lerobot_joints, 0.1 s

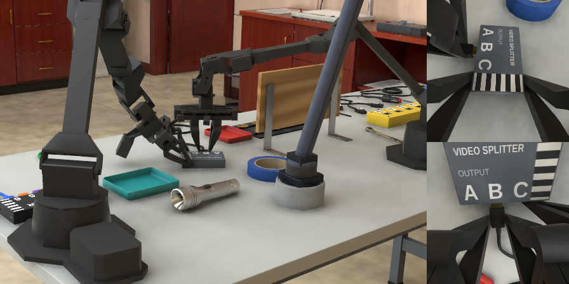R joints 61 47 55 -2 77 89, 338 11 21, 4 -1 -100, 46 89 1, 19. L joints 42 28 104 53 52 67, 309 77 13, -31 -57 -76, -88 48 0, 60. Camera -1022 918 531, 79 -54 -29, -56 -83 3
{"right_j1.pos": 60.7, "right_j2.pos": 47.2, "right_j3.pos": 55.1, "right_j4.pos": -2.0, "right_j5.pos": 77.0, "right_j6.pos": 88.5, "right_grip.pos": 29, "left_j1.pos": 41.5, "left_j2.pos": 27.7, "left_j3.pos": 103.7, "left_j4.pos": 53.4, "left_j5.pos": 52.5, "left_j6.pos": 67.2, "left_grip.pos": 91}

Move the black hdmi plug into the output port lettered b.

{"right_j1.pos": 60.9, "right_j2.pos": 47.2, "right_j3.pos": 55.1, "right_j4.pos": -2.0, "right_j5.pos": 77.1, "right_j6.pos": 88.8, "right_grip.pos": 23, "left_j1.pos": 41.5, "left_j2.pos": 27.7, "left_j3.pos": 103.7, "left_j4.pos": 53.5, "left_j5.pos": 52.5, "left_j6.pos": 67.2, "left_grip.pos": 84}
